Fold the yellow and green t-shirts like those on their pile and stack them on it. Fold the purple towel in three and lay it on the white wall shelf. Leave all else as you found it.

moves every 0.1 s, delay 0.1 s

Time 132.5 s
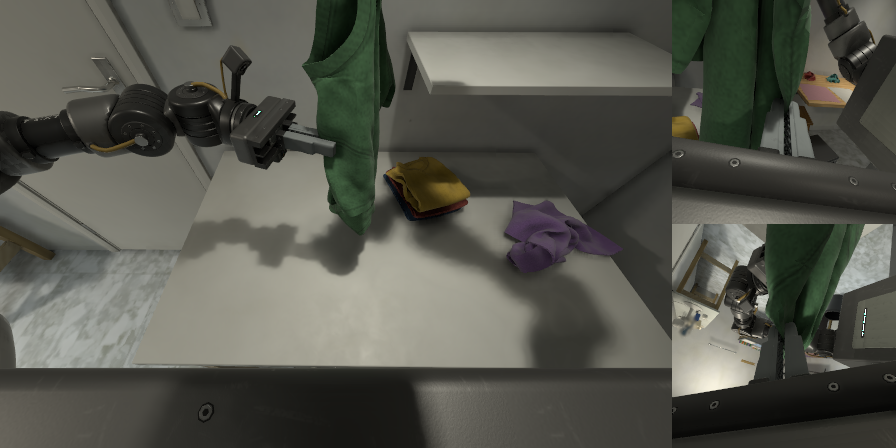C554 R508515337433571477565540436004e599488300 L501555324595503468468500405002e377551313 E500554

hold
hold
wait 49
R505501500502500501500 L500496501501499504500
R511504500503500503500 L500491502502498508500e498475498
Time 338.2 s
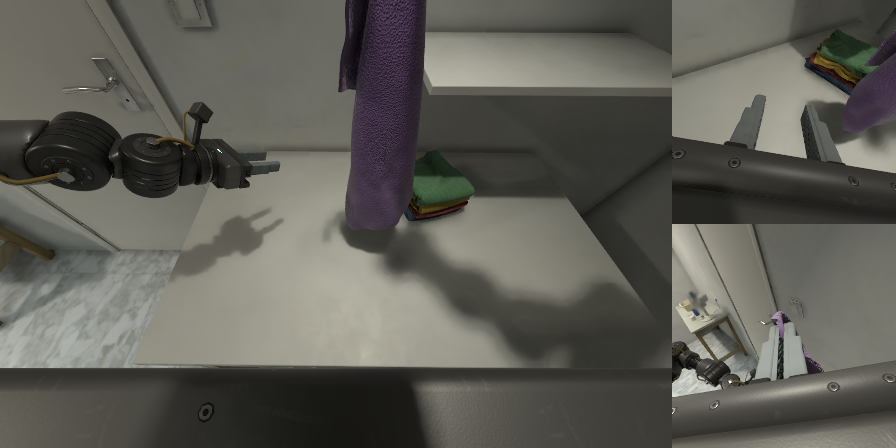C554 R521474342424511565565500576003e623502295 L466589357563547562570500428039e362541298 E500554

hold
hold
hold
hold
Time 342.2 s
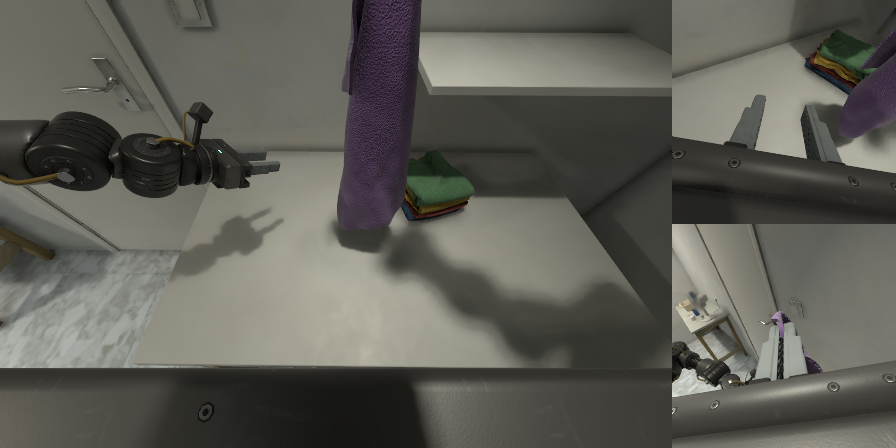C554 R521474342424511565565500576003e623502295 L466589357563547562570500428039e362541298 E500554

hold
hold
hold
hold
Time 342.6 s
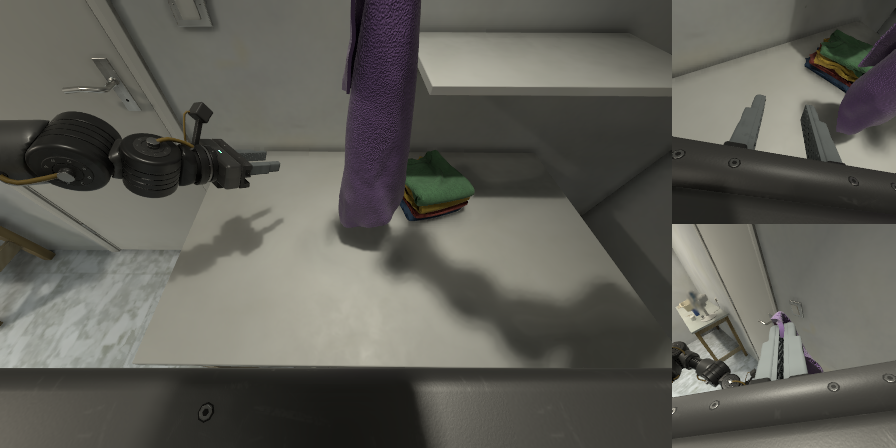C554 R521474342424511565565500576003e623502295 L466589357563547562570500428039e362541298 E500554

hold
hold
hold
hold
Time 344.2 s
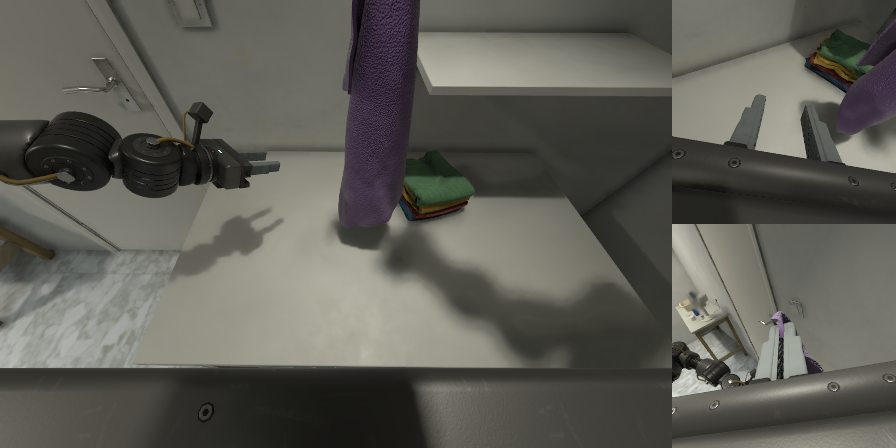C554 R521474342424511565565500576003e623502295 L466589357563547562570500428039e362541298 E500554

hold
hold
hold
hold
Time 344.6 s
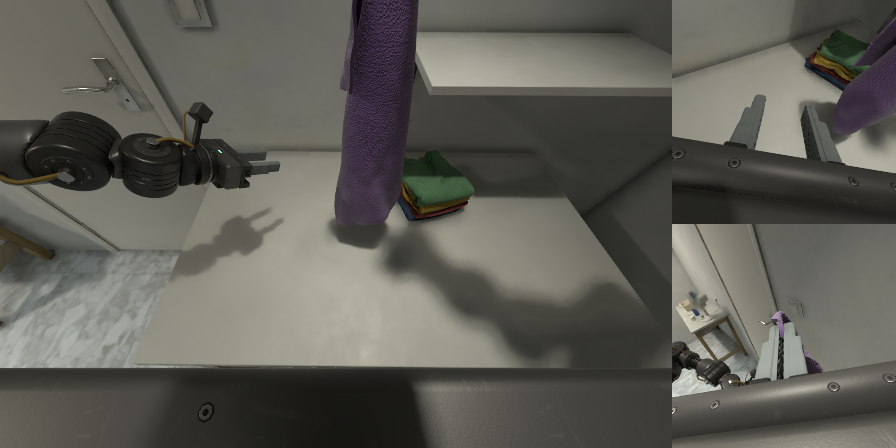C554 R521474342424511565565500576003e623502295 L466589357563547562570500428039e362541298 E500554

hold
R499499501500502501500 L501497499501501500500
R498499503500505501500 L501495499501502499500
R497500505500507500500 L502492499502502498500
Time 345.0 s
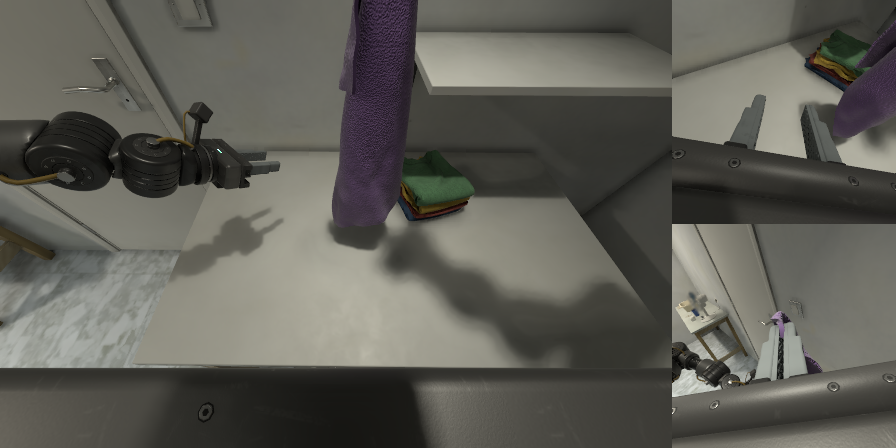C554 R521474342426510566566500575003e622501295 L466588357564546561569500428039e362541298 E500554

R497500506500508499500 L502491499502502497500
R497500506500508500500 L503490498502502496500
R497500507501509500500 L502489499503503496500
R497499508501510500500 L503488499503503496500
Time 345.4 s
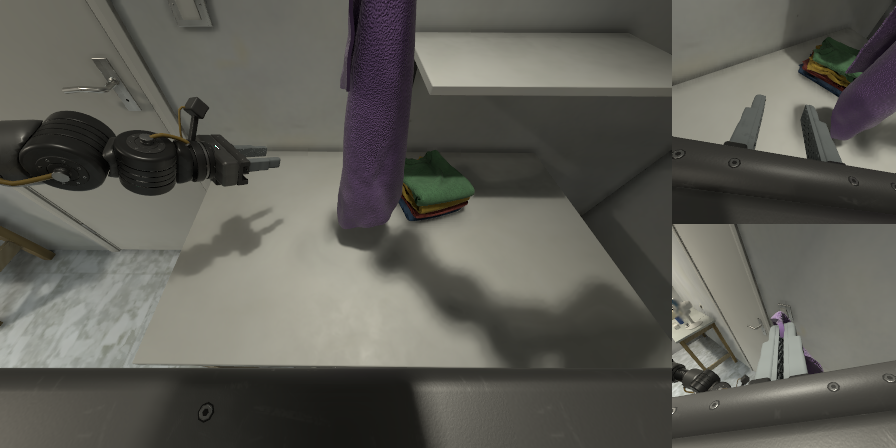C554 R520474345433511574574500567003e618496295 L467585357568542561567499426039e360542296 E500554

R496499508500511500500 L503487499503503496500
R496499508500512500500 L503486498503503496500
R496500509500513500500e480476490 L503486498503504496500
R496500509500513500500e480473485 L504485498503504495500
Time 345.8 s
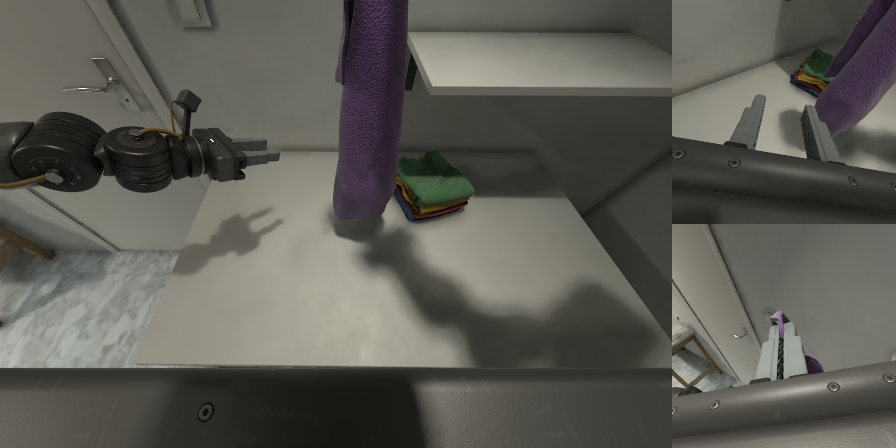C554 R518474348445511583583500555003e610488293 L469579356573535559564499423039e359543294 E500554

R496499509501513500500e478472483 L504485498504504495500
R496499509501513500500e475473483 L504485498504504495500
R496500510500513500500e472473483 L504485498504504495497
R496500510500513500500e469474482 L504484498503504495500
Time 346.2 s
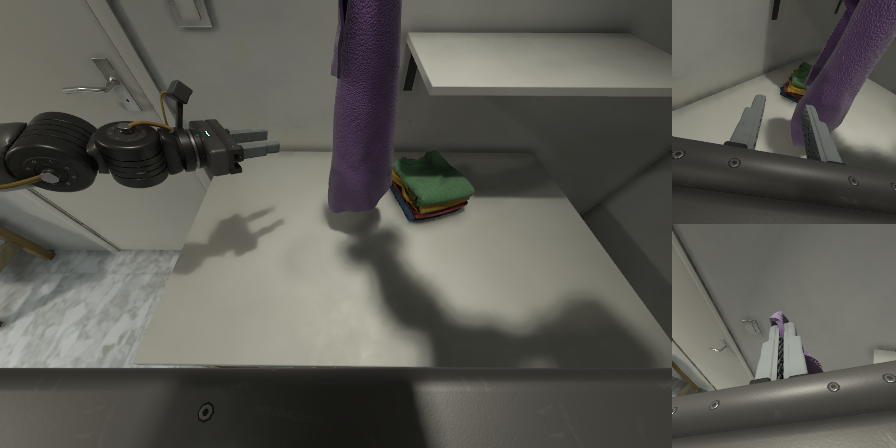C554 R516474352461510592592500539003e601478287 L470573356578527556559498419039e358545293 E500554

R496500510500513500500e467476482 L504485498503504495500
R496499509500513500500e465478482 L503485498504503495500
R496499509500513500500e464480482 L503485498504503495500
R496500509500512500500e463482482 L504485498503503495500
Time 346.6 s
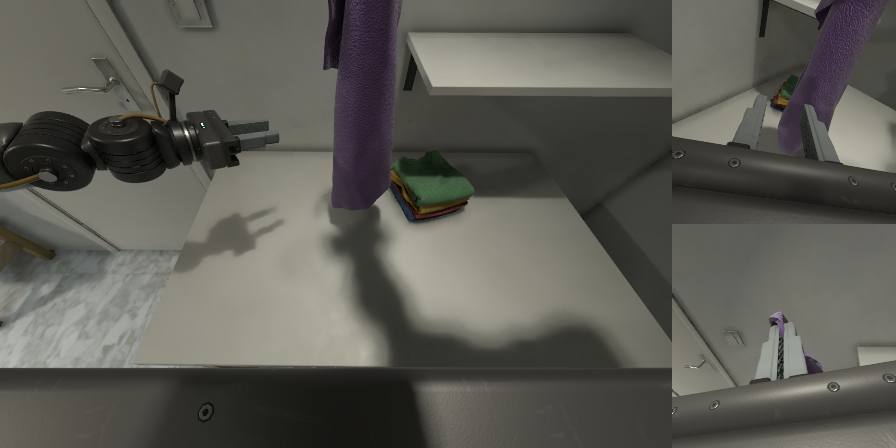C554 R514474357478510597598500522003e587469280 L472567355582519553555498416036e357546292 E500554

R496500508500512500500e463485484 L504486499503504496500
R496500508500511500500e464489488 L504487499503504496500
R497500508500511500500e465492490 L503488498503503496500
R497500508500510500500e467494491 L503489498503503496500
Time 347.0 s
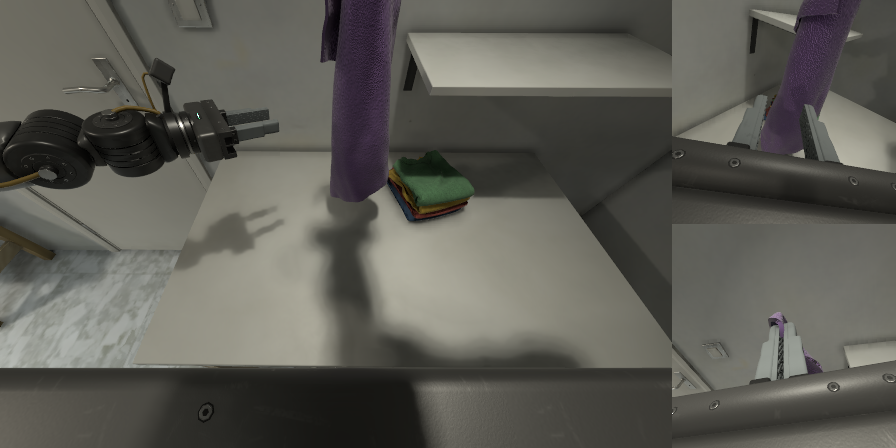C554 R513475360494511599600500506003e573464275 L473562354586512550550499413036e357546292 E500554

R497499506501509500500e469496492 L503489498503503496500
R497500505500508500500e472497493 L503491499502502497500
R498500505500507500500e475498493 L503492499502502498500
R499499504500506500500e479499494 L502493499502502498500
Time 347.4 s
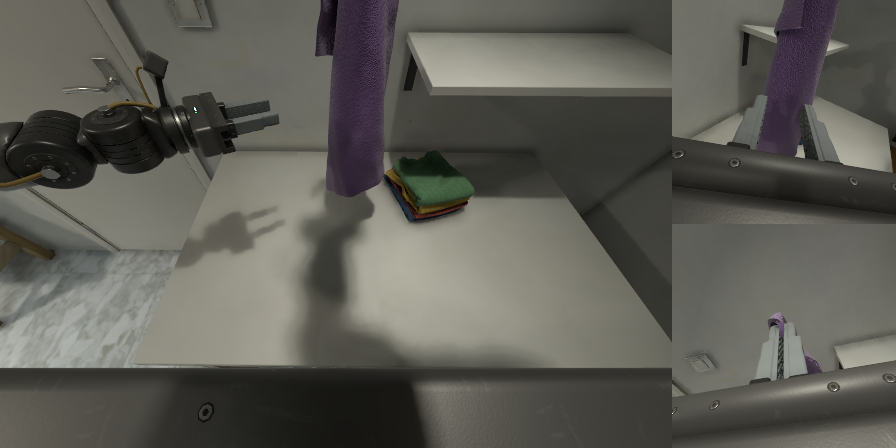C554 R512474363506511599600500494003e561463272 L474558354588506547547500412036e357547292 E500554

R499499503501505500500e483500494 L501495499
L501497500
L501498500
hold
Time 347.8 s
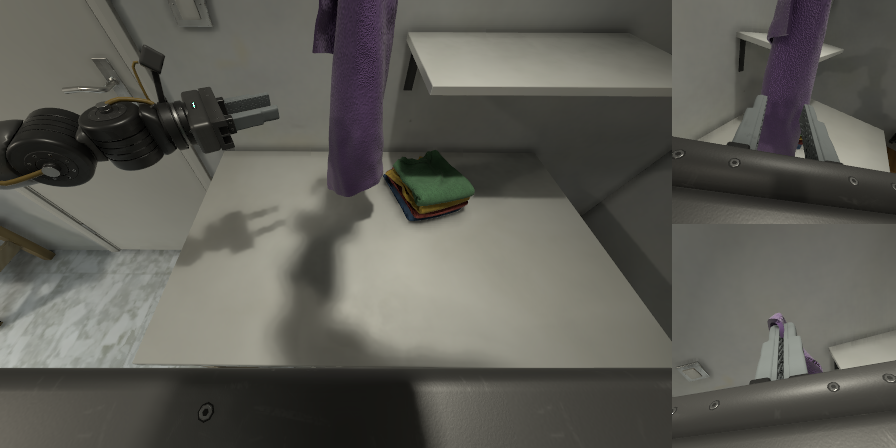C554 R511474364511510599599500488003e557462270 L475556354589504546546500411036e358546293 E500554

hold
hold
R500500500 L500500499500500499500
hold
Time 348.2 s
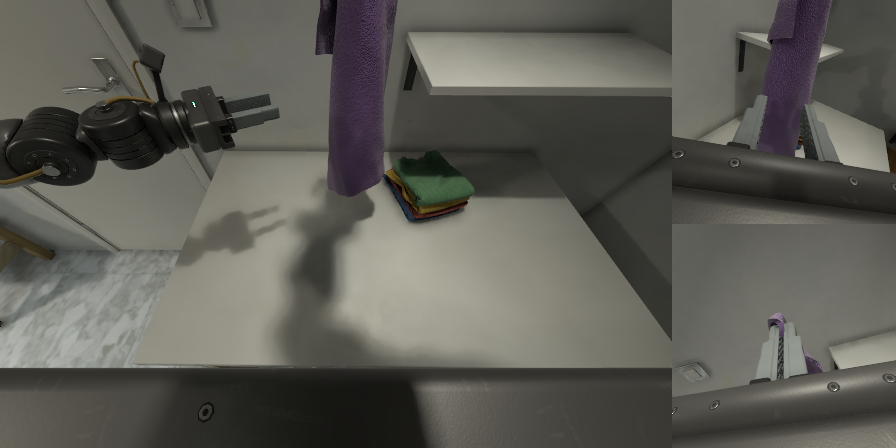C554 R511474364511510599599500489003e557462270 L475555354589504546546500411036e357547293 E500554

hold
L500500500
hold
hold
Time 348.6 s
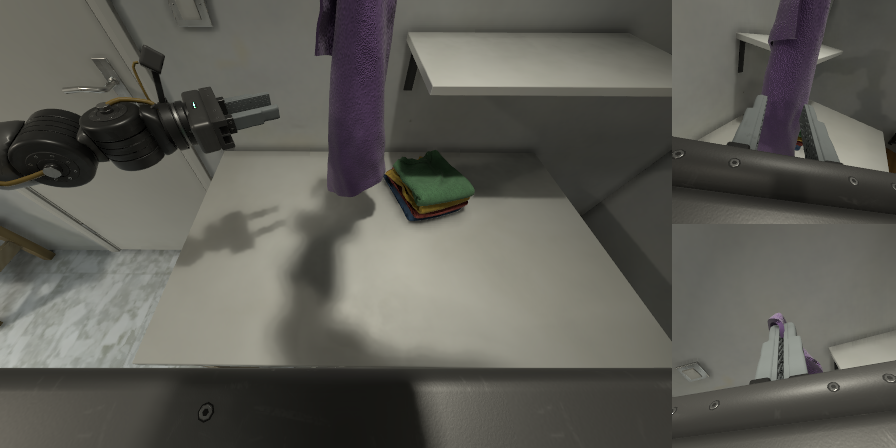C554 R511474364511510599599500489003e557462270 L475556353589503546546500411036e357547292 E500554

hold
hold
hold
hold
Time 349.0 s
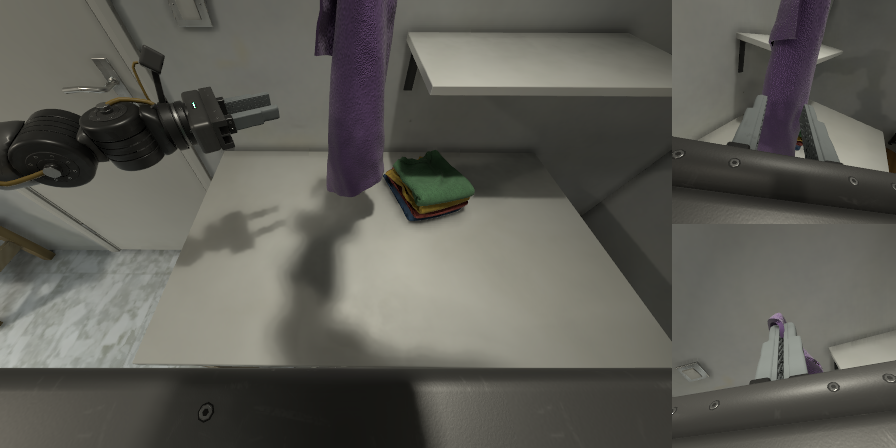C554 R511474364511510599599500489003e557462270 L475556353589503546546500411036e357547292 E500554

hold
hold
hold
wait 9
R500500500500501500500 L502497500499498501500
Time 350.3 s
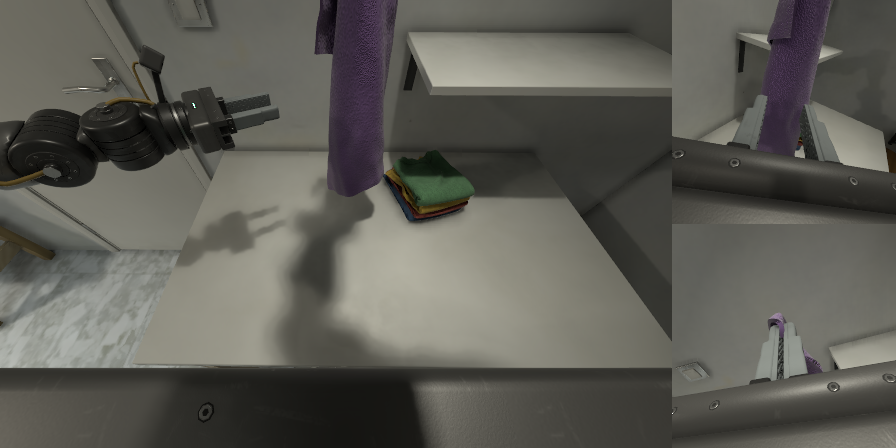C554 R511474364511510599599500489003e557462270 L475556353589503546546500411036e357547292 E500554

R500500500500502500500 L503494501498496502500
R500500501500503500500 L505491502497494503500
R500499501500503500500 L505491502497493504500
R500499501500503500500e491500497 L506489502496492504500
